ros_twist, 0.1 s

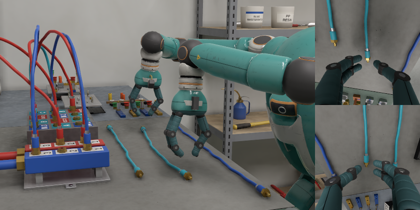R 516 -240 76, 8 -14 -99, 99 -6 9, 26, tips 0 -22 146, 12 21 147, -12 21 147. L 516 188 69, 9 14 -99, -99 -3 -10, 26, tips 0 22 146, 12 -21 147, -12 -21 147. Base. Camera 866 1157 395, -27 -94 -20, -96 27 0

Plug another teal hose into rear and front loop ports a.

right_twist: {linear: {x: 0.001, y: -0.005, z: -0.018}, angular: {x: 0.00, y: 0.05, z: 0.07}}
right_gripper: {position: 0.026}
right_thumb: {thumb_x: 0.000, thumb_y: 0.000, thumb_z: 0.000}
right_index: {index_x: 0.000, index_y: 0.000, index_z: 0.000}
right_middle: {middle_x: 0.000, middle_y: 0.000, middle_z: 0.000}
left_twist: {linear: {x: -0.010, y: -0.005, z: -0.006}, angular: {x: -0.03, y: 0.07, z: -0.14}}
left_gripper: {position: 0.026}
left_thumb: {thumb_x: 0.000, thumb_y: 0.000, thumb_z: 0.000}
left_index: {index_x: 0.000, index_y: 0.000, index_z: 0.000}
left_middle: {middle_x: 0.000, middle_y: 0.000, middle_z: 0.000}
cmd_vel: {linear: {x: 0.000, y: 0.000}, angular: {z: 0.00}}
